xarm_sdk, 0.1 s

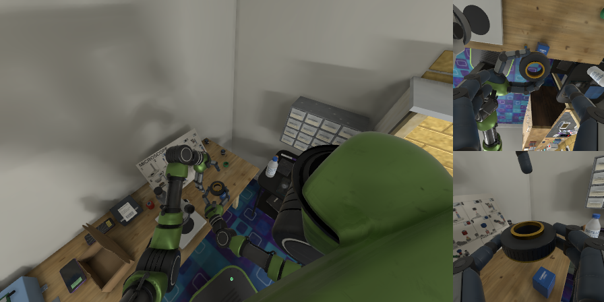R 459 -254 962, 75 -66 -2, -66 -75 3, 71, tips 0 -44 145, 12 44 146, -12 43 146. L 480 -230 1062, -21 -13 -97, 32 -95 6, 113, tips 0 66 145, 12 -65 147, -12 -64 147. Base. Camera 97 -50 1707, 55 -40 -73, -59 -81 0
right.set_servo_cartesian([459.0, -253.6, 961.8, 126.4, -87.9, 12.1])
right.set_gripper_position(476)
right.move_thumb(0.0, -44.3, 144.9)
right.move_index(11.5, 43.7, 146.2)
right.move_middle(-11.5, 43.2, 146.4)
left.set_servo_cartesian([479.7, -230.2, 1062.3, 176.5, 13.8, 17.7])
left.set_gripper_position(764)
left.move_thumb(0.0, 65.8, 145.3)
left.move_index(11.5, -65.1, 146.9)
left.move_middle(-11.5, -64.1, 147.0)
base.move(0.0, 0.0, 0.0)

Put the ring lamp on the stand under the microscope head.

right.set_servo_cartesian([443.8, -206.5, 929.7, 94.6, -84.2, 53.8])
right.set_gripper_position(373)
right.move_thumb(0.0, -14.4, 139.0)
right.move_index(11.5, 19.2, 142.4)
right.move_middle(-11.5, 21.1, 143.5)
left.set_servo_cartesian([480.5, -168.4, 1089.5, 170.0, 20.3, 17.3])
left.set_gripper_position(763)
left.move_thumb(0.0, 65.7, 145.1)
left.move_index(11.5, -65.5, 146.6)
left.move_middle(-11.5, -64.5, 146.9)
